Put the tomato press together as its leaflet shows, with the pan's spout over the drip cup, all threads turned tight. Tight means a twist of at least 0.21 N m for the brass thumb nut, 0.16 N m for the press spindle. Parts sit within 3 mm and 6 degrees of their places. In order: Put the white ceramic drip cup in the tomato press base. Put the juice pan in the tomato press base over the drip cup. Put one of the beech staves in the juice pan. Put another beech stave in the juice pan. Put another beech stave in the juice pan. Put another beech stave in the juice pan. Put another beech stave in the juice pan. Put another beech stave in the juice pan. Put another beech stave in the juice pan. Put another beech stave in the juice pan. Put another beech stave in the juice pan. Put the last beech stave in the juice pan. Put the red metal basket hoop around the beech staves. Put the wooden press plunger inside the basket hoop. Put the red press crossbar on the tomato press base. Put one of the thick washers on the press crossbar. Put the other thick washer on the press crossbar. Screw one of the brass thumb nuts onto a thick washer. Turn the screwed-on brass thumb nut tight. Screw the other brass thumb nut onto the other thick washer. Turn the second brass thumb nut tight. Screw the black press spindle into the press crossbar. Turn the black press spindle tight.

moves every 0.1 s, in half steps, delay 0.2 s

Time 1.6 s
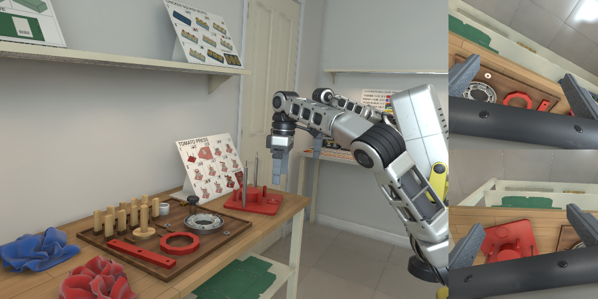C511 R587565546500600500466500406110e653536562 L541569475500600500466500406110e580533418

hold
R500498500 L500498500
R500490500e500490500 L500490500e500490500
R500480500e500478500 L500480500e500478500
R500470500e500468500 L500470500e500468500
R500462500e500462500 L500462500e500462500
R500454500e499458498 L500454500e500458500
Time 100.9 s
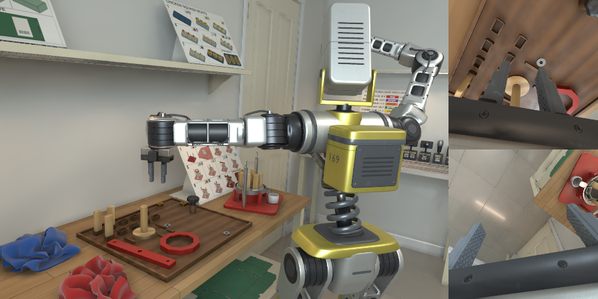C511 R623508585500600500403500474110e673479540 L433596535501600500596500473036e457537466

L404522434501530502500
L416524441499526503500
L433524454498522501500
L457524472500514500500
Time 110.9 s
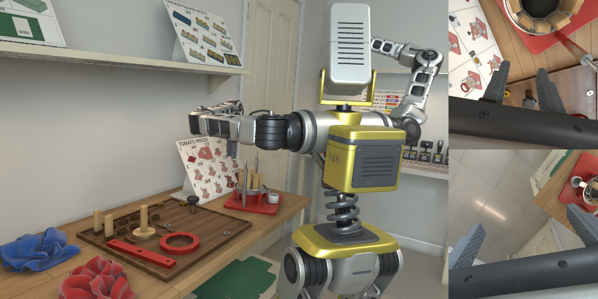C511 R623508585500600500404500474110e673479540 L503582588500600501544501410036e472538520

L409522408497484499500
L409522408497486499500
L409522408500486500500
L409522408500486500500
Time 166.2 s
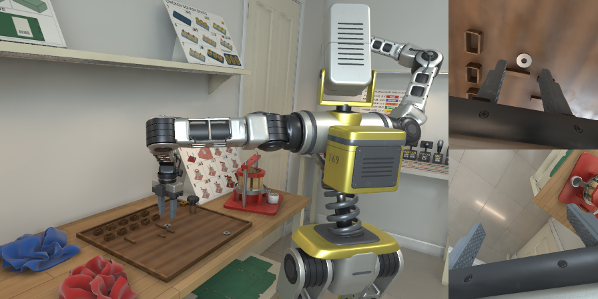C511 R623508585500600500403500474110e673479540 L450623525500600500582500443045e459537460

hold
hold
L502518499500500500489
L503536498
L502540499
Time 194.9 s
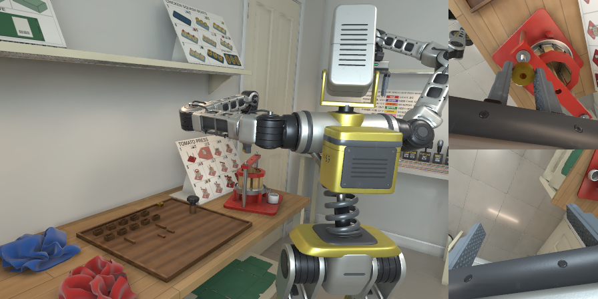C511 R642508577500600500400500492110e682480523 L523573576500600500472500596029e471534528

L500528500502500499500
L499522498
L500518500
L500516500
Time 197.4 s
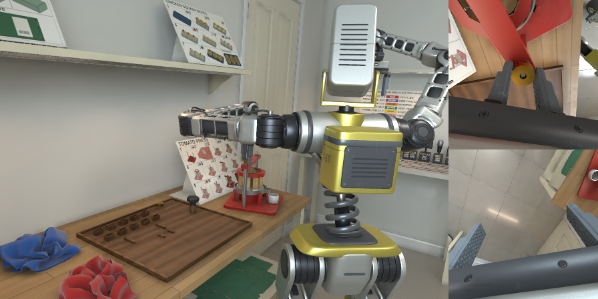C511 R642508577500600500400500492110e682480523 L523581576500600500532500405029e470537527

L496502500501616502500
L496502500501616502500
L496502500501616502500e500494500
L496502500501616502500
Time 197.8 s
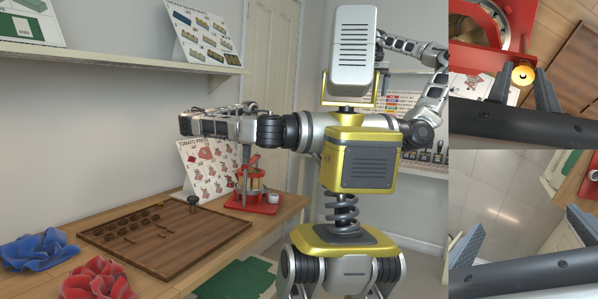C511 R642508577500600500400500492110e682480523 L523581575501600500447501415029e470538527

L496502500501616502500
L497502502501616502500
L497502502501616502500
L497502502501616502500
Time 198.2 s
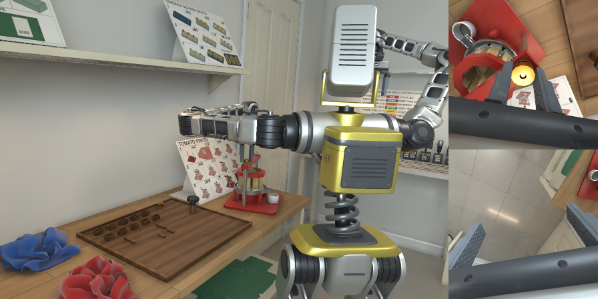C511 R642508577500600500400500492110e682480523 L523581575501600500401501487029e470538527

L497502502501608502500
L497502502501566502500
L498502501501522502500
hold
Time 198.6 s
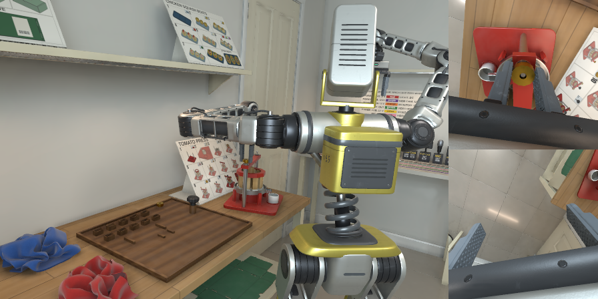C511 R642508577500600500400500492110e682480523 L523581575501600500417501556029e470538527

hold
L498502501501500502510
hold
L498502501
hold
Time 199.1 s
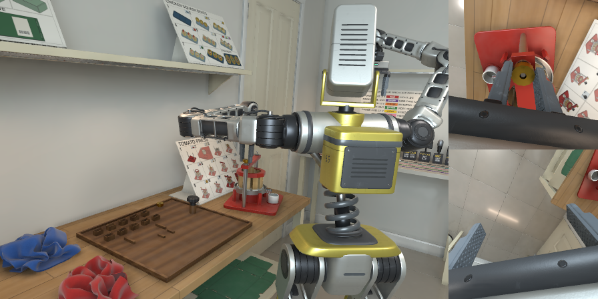C511 R642508577500600500400500492110e682480523 L523581575500600500418500558039e470538527

L500500500500482500500
L500500500500450500500e501492502
L500500500500420500500
L500500500500400500500
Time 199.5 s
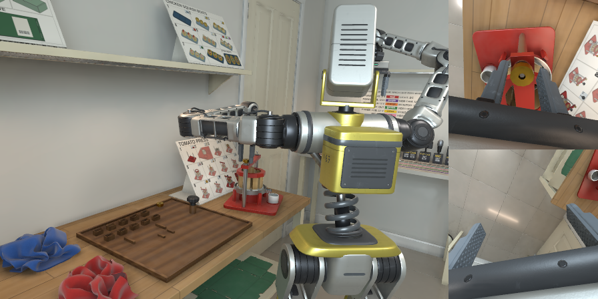C511 R642508577500600500400500492110e682480523 L523582575500600500409500543039e470538527

L500500500499390498500
L500500500499386498500
L500500500500386500500
L500500500500386500500
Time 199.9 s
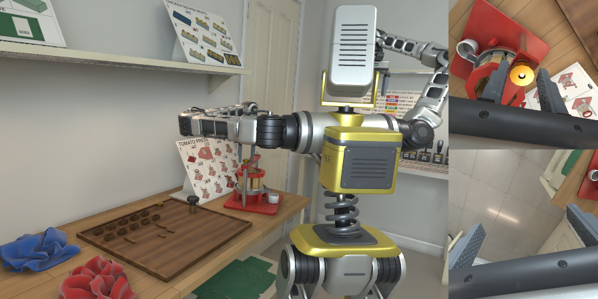C511 R642508577500600500400500492110e682480523 L523582575500600500407500464039e470538527

L500500500500386500500e500496500
L500500500500386500500
L500500500500386500500
L500500500500386500500
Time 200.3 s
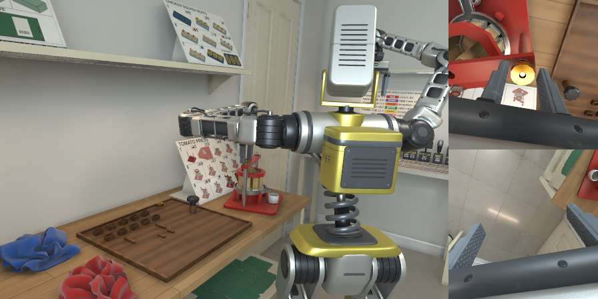C511 R642508577500600500400500492110e682479523 L523582575500600500457500410039e470538527

L500500500500386500500e500496500
L500500500500388500500
L500500500502388499500
L500500500500386500500
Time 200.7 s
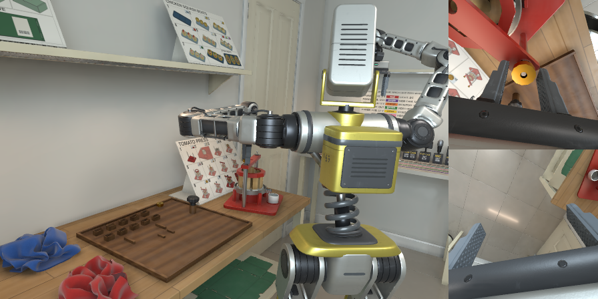C511 R642508577500600500400500492110e682479523 L523582575500600500550500414039e470537527

L500500500500386500500
L501500502500386500500e497492499
L500500500500386500500
L500498500500386500500
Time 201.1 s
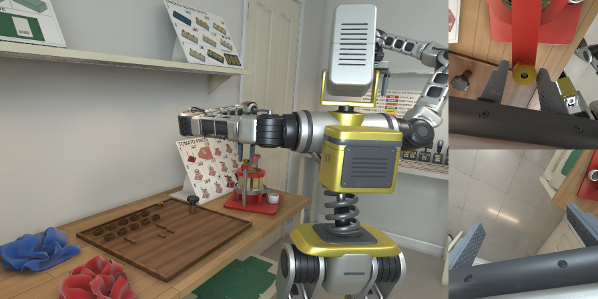C511 R642508577500600500400500492110e682480523 L523582575500600500596500472039e470537527

L500500500500386500500
L500500500500386500500
L500500500500388500500
L500500500500388500500
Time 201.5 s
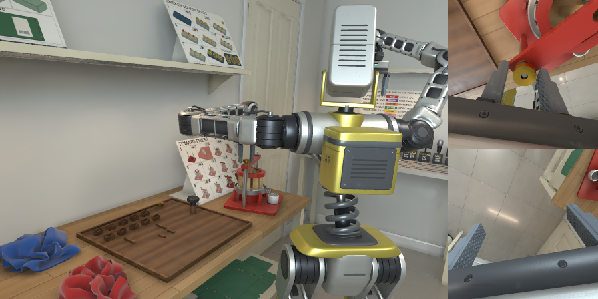C511 R642508577500600500400500492110e682480523 L522582576500600500583500555039e470537527

L500500500500386500500
L500500500500386500500e500496500
L500500500500412500500
L500500500500458500500
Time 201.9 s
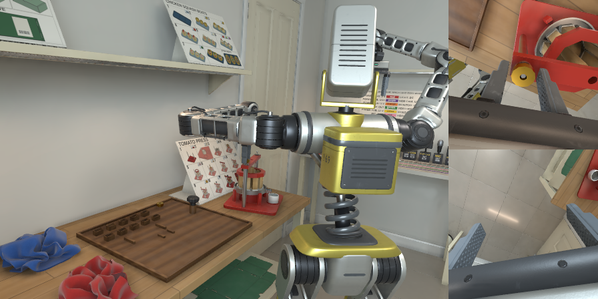C511 R642508577500600500400500492110e682480523 L523582576500600500501500600039e470537527

L500502500500490500478
L500500500
hold
hold
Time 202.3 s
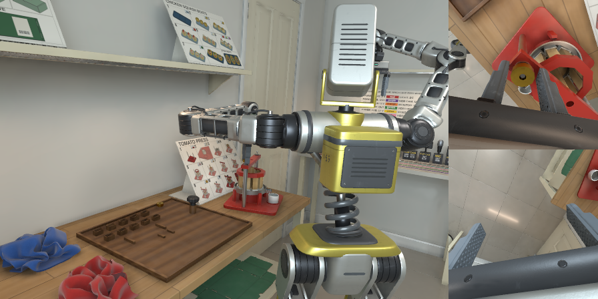C511 R642508577500600500400500492110e682479523 L523582575500600500483500598029e470537527

L500500500500518500500
L500500500500550500500
L500500500500580500500
L500500500500600500500
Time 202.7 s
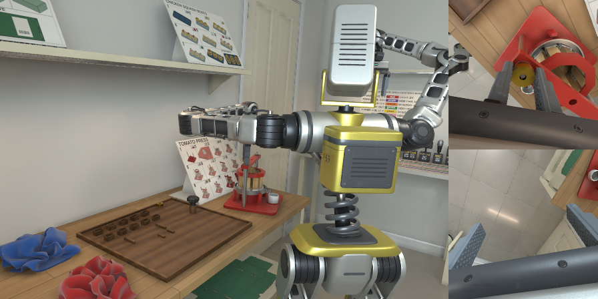C511 R642508577500600500400500492110e682479523 L523582576500600500500500600029e470537527

L500500500500610500500e500498500
L500500500500614500500
L499500498500614500500
L499500498500614500500
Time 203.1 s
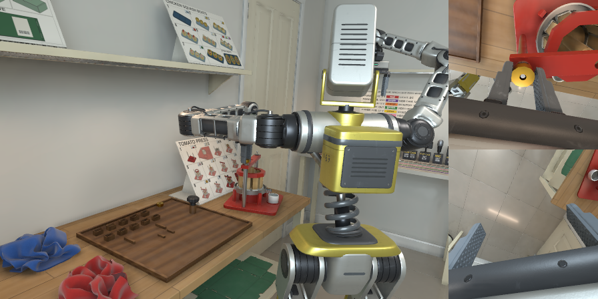C511 R642508577500600500400500492110e682479523 L523582576500600501580500561029e470537527

L499500498500614500500
L498500497500614500500e500494500
L498500497500614500500
L496500498501614502500
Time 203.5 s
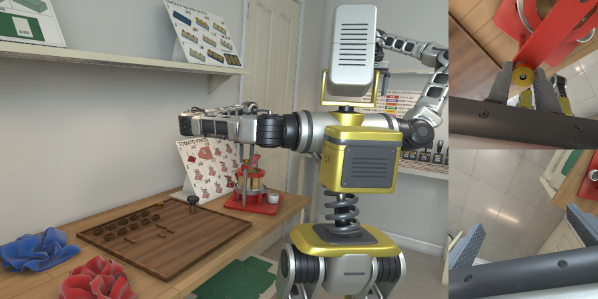C511 R642508577500600500400500492110e682480523 L523582576500600501599500489029e470537527

L496500498499614503500
L496500498499614503500
L495500499500614500500
L495500499500614500500
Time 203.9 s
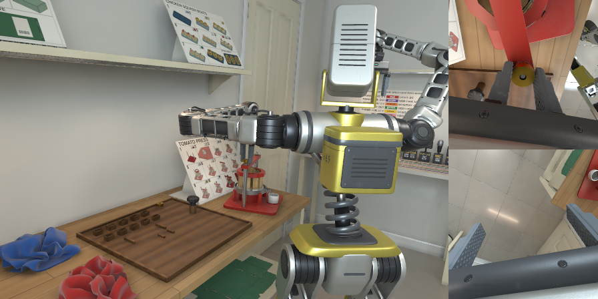C511 R642508577500600500400500492110e682480523 L523582576500600500556500417029e470538527

L495500499501612502500e500492500
L495500499501612502500
L493500500501614502500
L494500501501614502500
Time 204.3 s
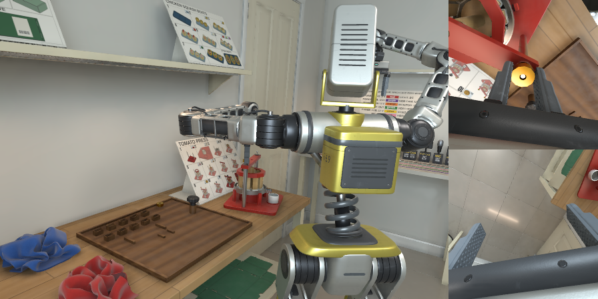C511 R642508577500600500400500492110e682480523 L523582575501600500473500404029e470537527

L494500501501612502500
L494500501501612502500
L495500503501614502500
L495500503501614502500
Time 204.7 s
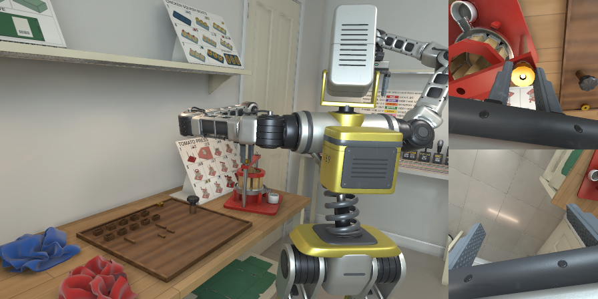C511 R642508577500600500400500492110e682480523 L523582575501600500405500468029e470538527

L497500502503614501500e499494498
L497500502503614501500
L497500502501588502500
L498500504501542502500
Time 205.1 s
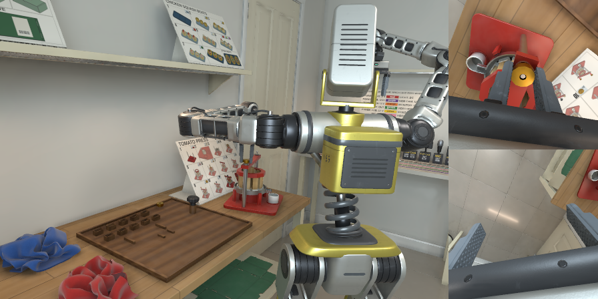C511 R642508577500600500400500492110e682479523 L523582575501600500413500550029e470538527

hold
hold
hold
L499500503501498502511
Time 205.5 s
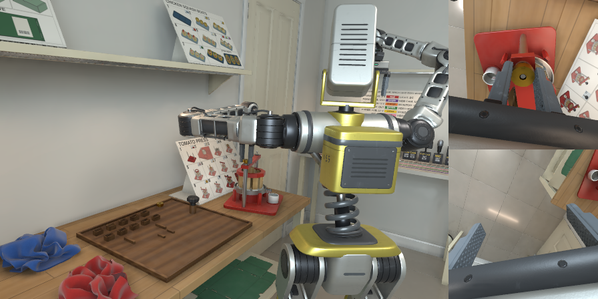C511 R642508577500600500400500492110e682479523 L523582575500600500419500559029e470538527

hold
hold
hold
L499500498500482500500
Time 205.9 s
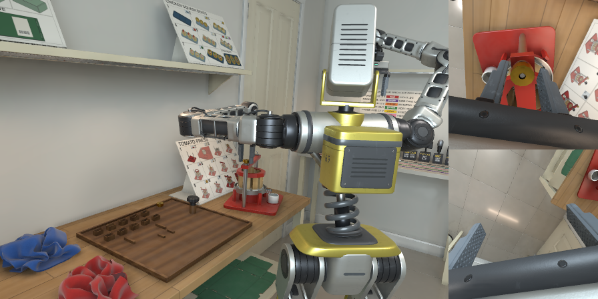C511 R642508577500600500400500492110e682480523 L523582576500600500419500558040e470538527

L500500500500450500500
L500500500500420500500
L500500500500400500500
L500500500502390499500
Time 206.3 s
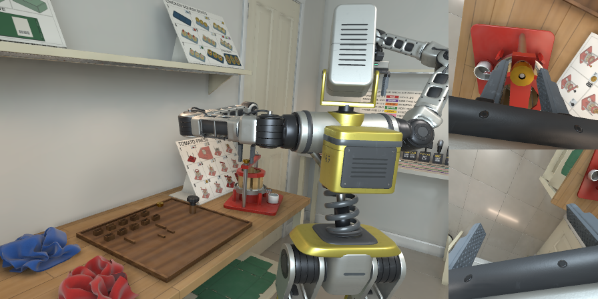C511 R642508577500600500400500492110e682480523 L523582576500600500404500527040e470538527

L500500500502386499500e499496498
L500500500499386498500
L500500500499386498500
L500500500500386500500
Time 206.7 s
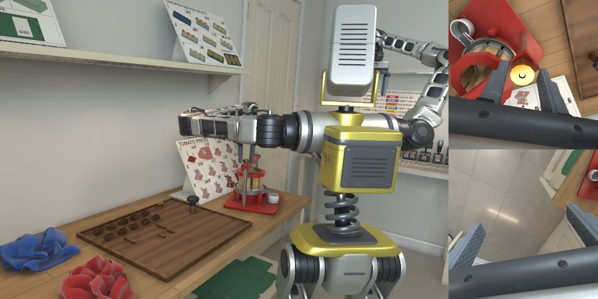C511 R642508577500600500400500492110e682479523 L523582576500600500423500436040e470538527

L500500500500386500500
L500500500500388500500e496492498
L500500500500388500500
L500500500500386500500
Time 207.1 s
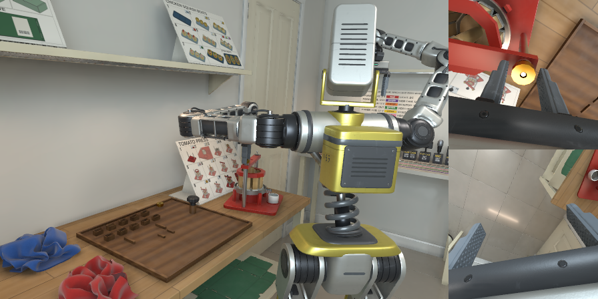C511 R642508577500600500400500492110e682480523 L523582576500600500498500400040e470537527

L500500500502386499500
L500500500502386499500
L500500500500386500500
L500500500500386500500
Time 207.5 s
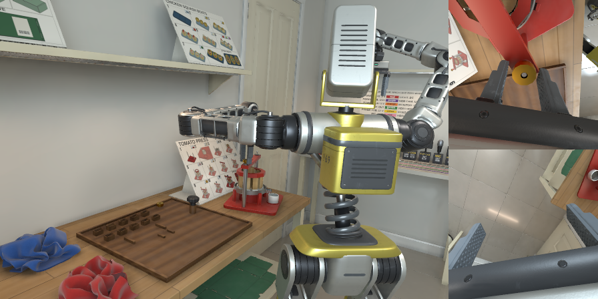C511 R642508577500600500400500492110e682480523 L523582576500600501567500426040e470538527

L500500500500386500500
L500500500499386498500e500494500
L500500500499386498500
L500500500500386500500
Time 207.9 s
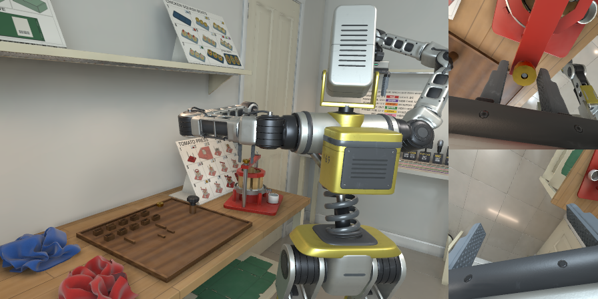C511 R642508577500600500400500492110e682480523 L523582576500600500600500504040e470537527

L500500500500388500500
L500500500500388500500
L500500500500386500500
L500500500500386500500e501494502
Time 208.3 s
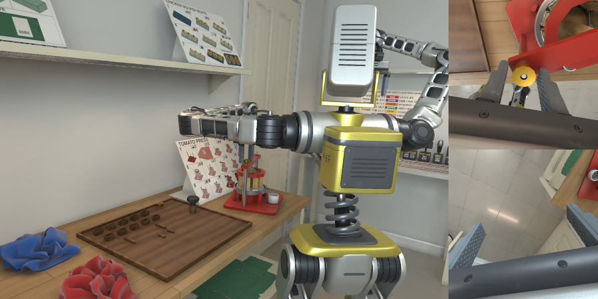C511 R642508577500600500400500492110e682480523 L523582576500600500562500578040e470537527

L500500500500386500500
L500500500500412500500
L500500500500458500500
L500500500500490500478
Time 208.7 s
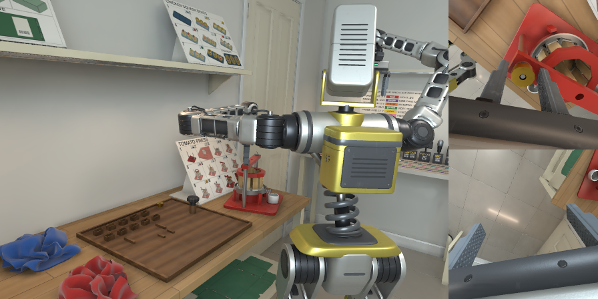C511 R642508577500600500400500492110e682480523 L523582575500600500488499599040e470537527

hold
hold
hold
L500500500500518500500
